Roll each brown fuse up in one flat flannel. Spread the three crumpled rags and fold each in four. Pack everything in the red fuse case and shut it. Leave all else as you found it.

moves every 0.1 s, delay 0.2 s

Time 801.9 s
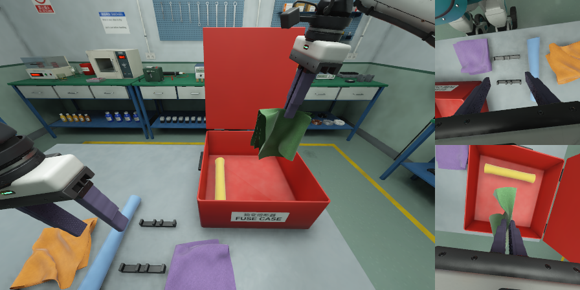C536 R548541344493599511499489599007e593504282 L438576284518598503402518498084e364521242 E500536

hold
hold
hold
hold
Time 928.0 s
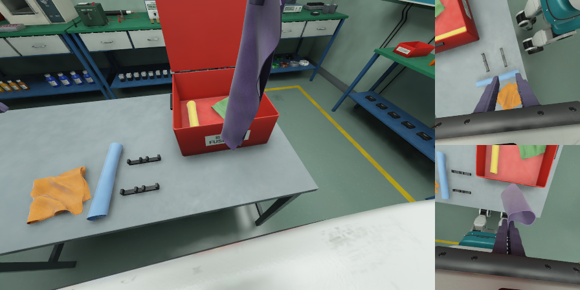C552 R512505314502600493598500520003e566463275 L415532287517598503506502400040e368507234 E488552

B539500500
B546500499
B545500499
B536500500
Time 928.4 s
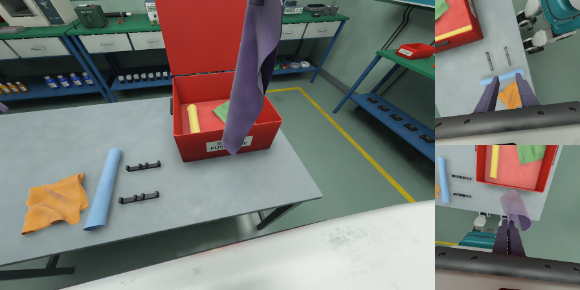C552 R512505314502600494598500520003e566463277 L415532287517598504506502400040e368507236 E488552

B520500500
hold
hold
L501499498
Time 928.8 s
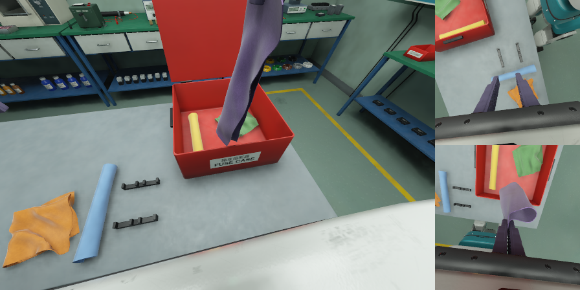C552 R512505314502600493598500520003e567463274 L415532287517598503506502400040e368507233 E488552

hold
hold
hold
hold
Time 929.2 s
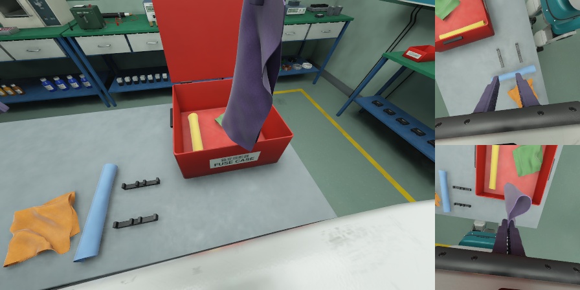C552 R512505314502600493598500520003e566463274 L415532287517598503506502400040e368507234 E488552

hold
hold
hold
hold
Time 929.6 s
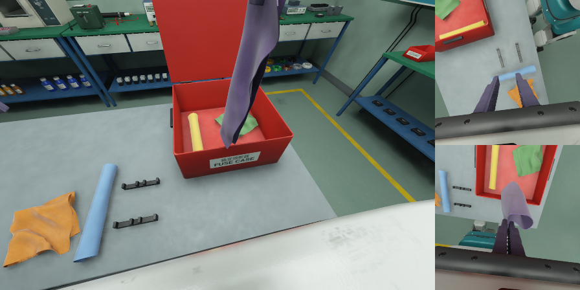C552 R512505314502600493598500520003e566463274 L415532287517598503506502400040e368507234 E488552

hold
hold
hold
hold
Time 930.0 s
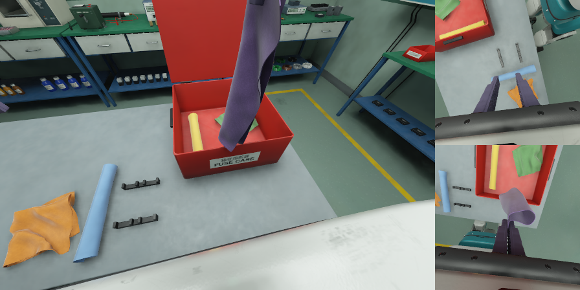C552 R512505314502600493598500520003e566463274 L415532287517598503506502400040e368507234 E488552

hold
hold
hold
hold
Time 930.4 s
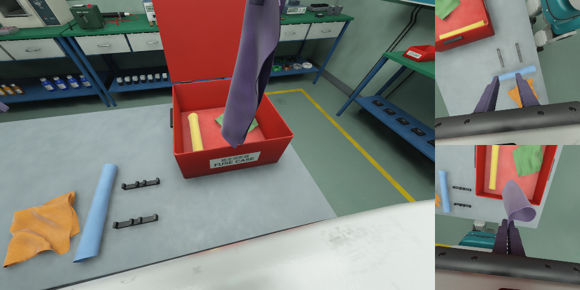C552 R512505314502600493598500520003e566463274 L415532287517598503506502400040e368507234 E488552

hold
hold
hold
hold
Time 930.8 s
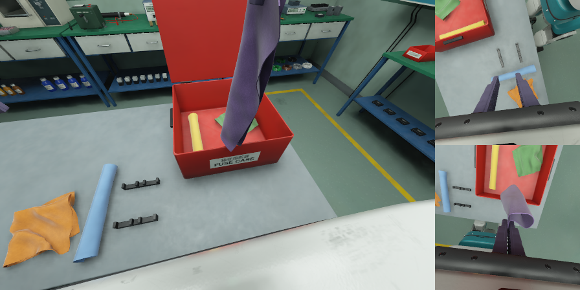C552 R512505314502600493598500520003e566463274 L415532287517598503506502400040e368507234 E488552

hold
hold
hold
hold
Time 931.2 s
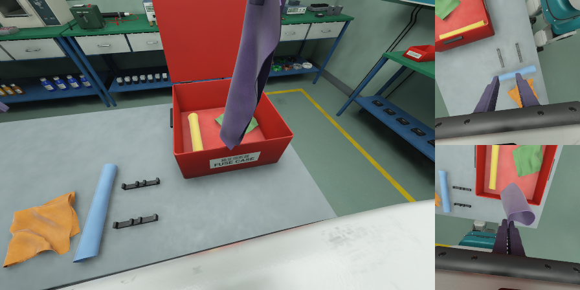C552 R512505314502600493598500520003e566463274 L415532287517598503506502400040e368507234 E488552

hold
hold
hold
hold
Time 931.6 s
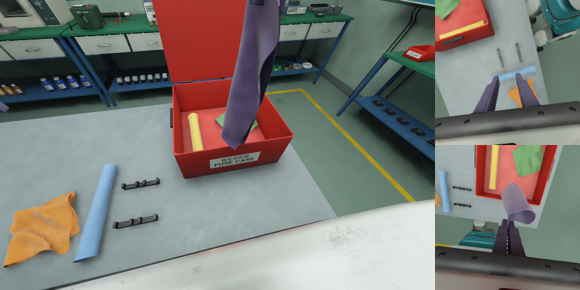C552 R512505314502600493598500520003e566463274 L415532287517598503506502400040e368507234 E488552

hold
hold
hold
hold
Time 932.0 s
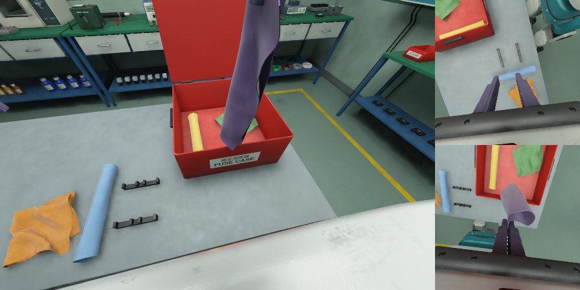C552 R512505314502600493598500520003e566463274 L415532287517598503506502400040e368507234 E488552

hold
hold
hold
hold
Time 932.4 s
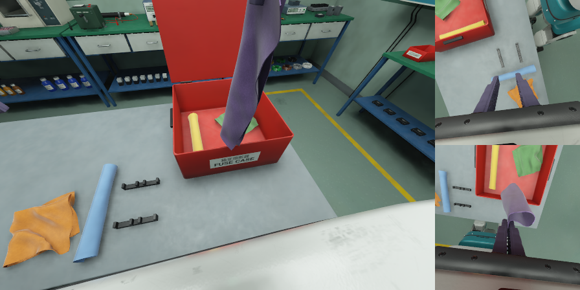C552 R512505314502600493598500520003e566463274 L415532287517598503506502400040e368507234 E488552

hold
hold
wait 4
R499500509501500500500
R497500518
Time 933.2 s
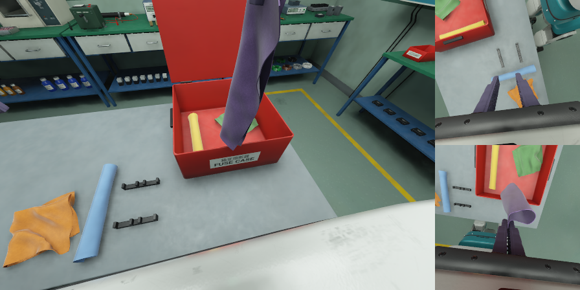C552 R512505314502600493598500520003e566463274 L415532287517598503506502400040e368507234 E488552

R496501525502500500500
R495501528
R495500529503500501500
R495500529503500501500
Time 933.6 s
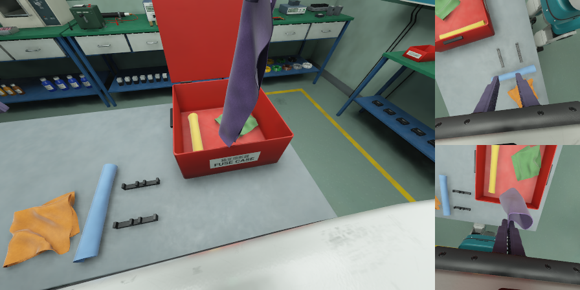C552 R511505322502600495598499520003e561466280 L415532287517598503506502400040e368507234 E488552

R496500527
R496501524502500500500
R497501518
R499501511502500500500
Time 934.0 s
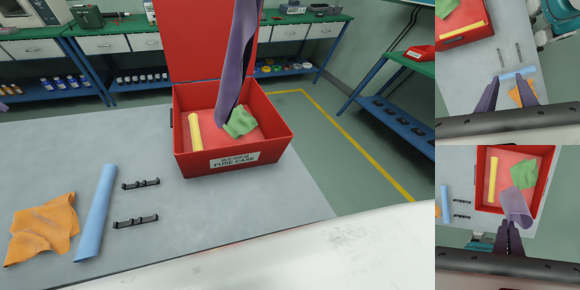C552 R509505334501600498598500520003e553470285 L415532287517598503506502400040e368507234 E488552

R499505505
R499509502500500500500
R500516501499500500500
R500522500498500500500e510500501
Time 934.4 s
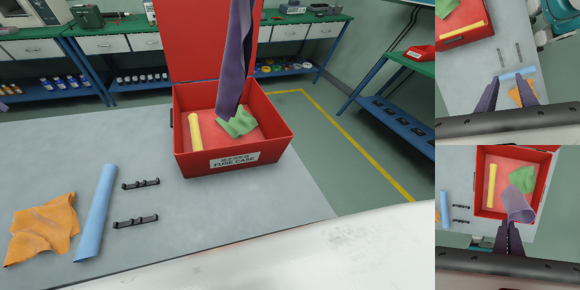C552 R508507338501600500598499520003e552471287 L415532287517598503506502400040e368507234 E488552

R500527500498500500500
R500531500497501500500
R500533500497500499500
R500533500497500499500
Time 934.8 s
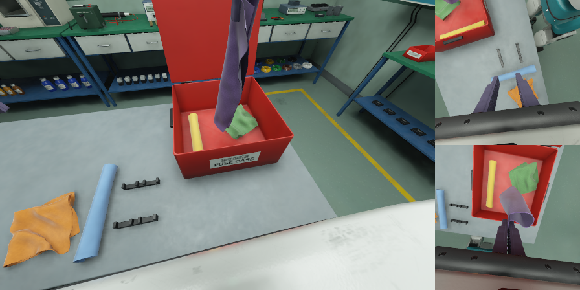C552 R508518339501600497598500520003e557472289 L415532288517598503506502400040e368507234 E488552

R500531500497500500500
R500529500498500500500
R500524500498500500500
R500518500
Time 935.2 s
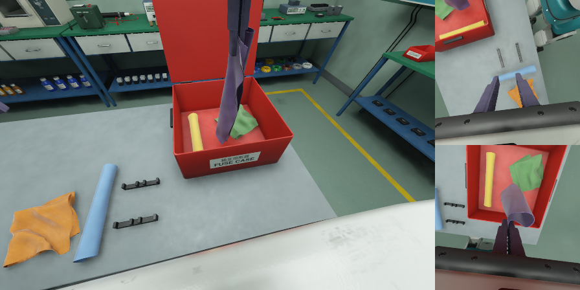C552 R508532339502600492598500520003e560476292 L415532287517598503506502400040e368507234 E488552

R500509500499500500500
hold
R500500500
hold
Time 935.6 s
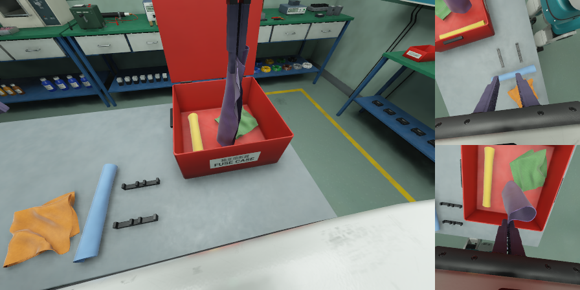C552 R508538339502599490598500520003e561477294 L415532287517598503506502400040e368507234 E488552

hold
hold
hold
E494494
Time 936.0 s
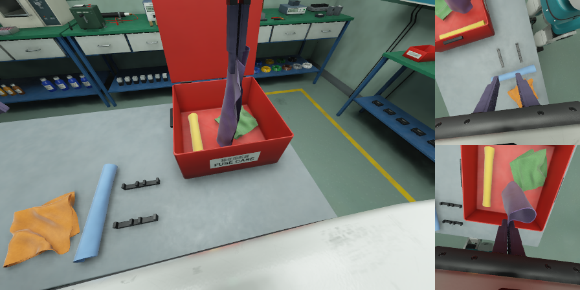C552 R508539339502599490598500520003e561477294 L415532287517598503506502400040e368507234 E488552

E482480
E474470
E477473
hold
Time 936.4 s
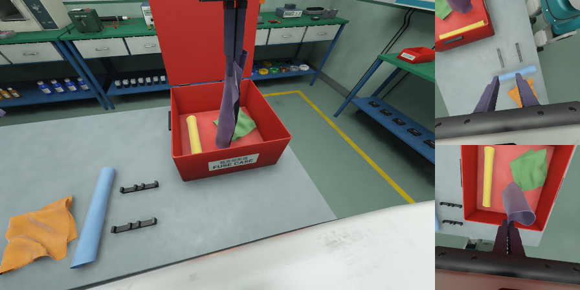C550 R504539338503599490597500524003e558478295 L413533283517598504510502401040e368508228 E486549

hold
hold
hold
hold
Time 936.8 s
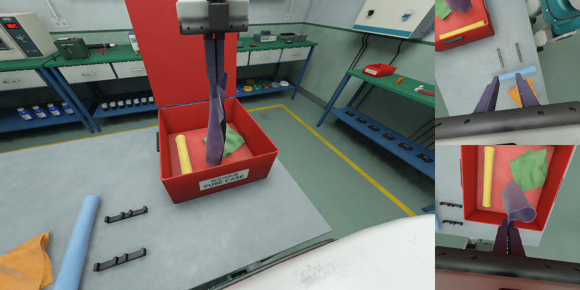C545 R497541337503599490595500530003e554480298 L410535277517598505516502401040e368510218 E482545

hold
hold
hold
hold
